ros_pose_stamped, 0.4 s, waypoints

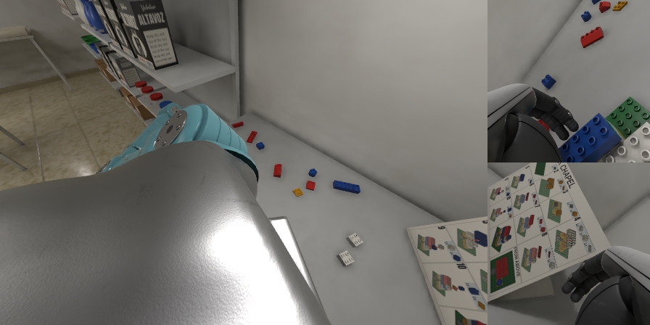R 469 -300 238, 0 0 -100, 96 29 0, 51, tips 15 14 124, 21 80 125, 4 79 125. L 50 616 69, 0 -1 -100, -99 -11 1, 45, tips 15 -16 124, 24 -76 125, 7 -76 125. Base. Head 78 49. Camera 91 76 584, 14 65 -75, 98 -21 0
right_pose: {position: {x: 0.4693, y: -0.3005, z: 0.2378}, orientation: {x: 0.596, y: 0.803, z: 0.000, w: 0.000}}
right_gripper: {position: 0.0506}
right_thumb: {thumb_x: 0.0147, thumb_y: 0.0138, thumb_z: 0.1245}
right_index: {index_x: 0.0209, index_y: 0.0797, index_z: 0.1253}
right_middle: {middle_x: 0.0042, middle_y: 0.0791, middle_z: 0.1253}
left_pose: {position: {x: 0.0505, y: 0.6162, z: 0.0691}, orientation: {x: 0.746, y: -0.666, z: 0.001, w: 0.005}}
left_gripper: {position: 0.0447}
left_thumb: {thumb_x: 0.0146, thumb_y: -0.0165, thumb_z: 0.1243}
left_index: {index_x: 0.0243, index_y: -0.0761, index_z: 0.1254}
left_middle: {middle_x: 0.0068, middle_y: -0.0762, middle_z: 0.1250}
base: {forward: 0.0000, left: 0.0000, turn_left: 0.000}
head: {pan: 1.360, tilt: 0.849}

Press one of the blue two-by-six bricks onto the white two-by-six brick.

right_pose: {position: {x: 0.4693, y: -0.3004, z: 0.2377}, orientation: {x: 0.596, y: 0.803, z: 0.000, w: 0.000}}
right_gripper: {position: 0.0511}
right_thumb: {thumb_x: 0.0146, thumb_y: 0.0130, thumb_z: 0.1240}
right_index: {index_x: 0.0209, index_y: 0.0802, index_z: 0.1254}
right_middle: {middle_x: 0.0042, middle_y: 0.0793, middle_z: 0.1253}
left_pose: {position: {x: 0.0504, y: 0.6163, z: 0.0818}, orientation: {x: 0.746, y: -0.666, z: 0.001, w: 0.005}}
left_gripper: {position: 0.0444}
left_thumb: {thumb_x: 0.0148, thumb_y: -0.0161, thumb_z: 0.1242}
left_index: {index_x: 0.0242, index_y: -0.0759, index_z: 0.1254}
left_middle: {middle_x: 0.0069, middle_y: -0.0760, middle_z: 0.1250}
base: {forward: 0.0000, left: 0.0001, turn_left: 0.000}
